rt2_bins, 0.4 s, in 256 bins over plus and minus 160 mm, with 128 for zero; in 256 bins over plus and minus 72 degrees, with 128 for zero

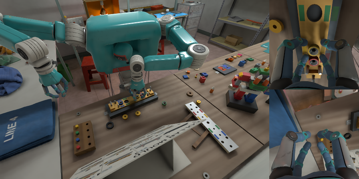R 308 -376 184, 0 0 -100, 78 63 0, 24, tips 0 -18 123, 19 0 123, 0 19 123, -19 0 123. L 313 -6 49, 1 -2 -100, -57 -82 1, 42, tips 0 27 123, 28 0 123, 0 -28 123, -27 0 123. Base. Camera 803 -151 576, -71 19 -68, 29 96 -3

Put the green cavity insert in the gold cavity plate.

0 128 128 128 128 128 128 205 128 128 128 128 128 128 128 128 128 128 128 128 138 145 157 129 129 127 170 128 128 128 128 128 128 128 128 128 128 128 128 128 128 128
